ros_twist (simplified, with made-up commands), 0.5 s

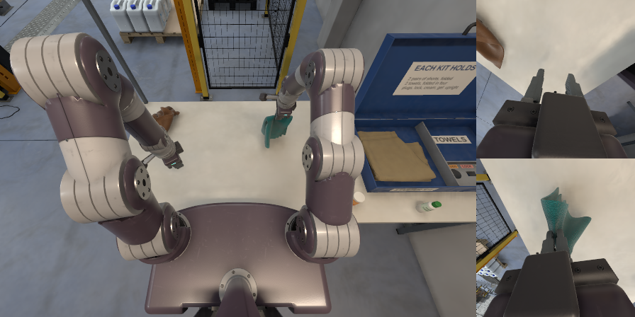R 575 -183 1000, 25 0 -97, -97 -1 -25, 8. L 346 238 1015, 22 4 -98, -85 -49 -21, 45. Base. Head 0 62. Camera 8 0 1666, 47 0 -88, 0 -100 0

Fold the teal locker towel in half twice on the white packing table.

right_twist: {linear: {x: 0.001, y: -0.001, z: -0.001}, angular: {x: 0.00, y: -0.01, z: -0.01}}
right_gripper: {position: 0.006}
left_twist: {linear: {x: 0.000, y: 0.000, z: 0.000}, angular: {x: 0.00, y: 0.00, z: 0.00}}
left_gripper: {position: 0.045}
cmd_vel: {linear: {x: 0.000, y: 0.000}, angular: {z: 0.000}}
head: {pan: 0.00, tilt: 0.00}
